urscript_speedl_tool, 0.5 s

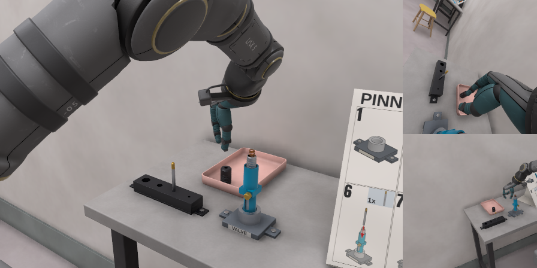R 34 322 728, -1 100 2, -29 -2 96, 11, tips 12 23 105, 13 56 106, 5 37 62. Base. Camera 1284, 0 39 92, 100 1 0

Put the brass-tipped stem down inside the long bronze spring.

speedl(in_tool([0.112, 0.118, 0.090, 0.04, 0.00, -0.06]), a=5)
rq_move(220)
set_thumb([0.000, 0.000, 0.000])
set_index([0.000, 0.000, 0.000])
set_middle([0.000, 0.000, 0.000])
set_base([0.000, 0.000, 0.000])
